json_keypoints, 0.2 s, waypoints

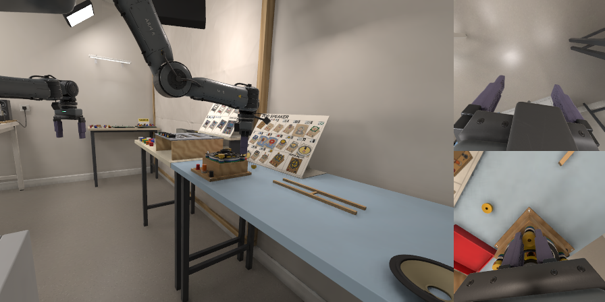R 353 -612 905, 1 2 -100, -100 4 -1, 25. L 428 179 927, 0 0 -100, 0 -100 0, 94. Camera -510 -545 1055, 98 0 -18, 1 -100 4
{"right": {"points": [352.4, -613.7, 1024.9, 375.6, -612.5, 905.1, 331.0, -610.9, 904.8]}, "left": {"points": [427.9, 179.5, 1046.6, 427.9, 122.5, 926.6, 427.9, 236.5, 926.6]}}

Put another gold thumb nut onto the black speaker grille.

{"right": {"points": [352.1, -613.6, 1020.9, 363.1, -613.7, 901.0, 343.4, -609.8, 900.9]}}
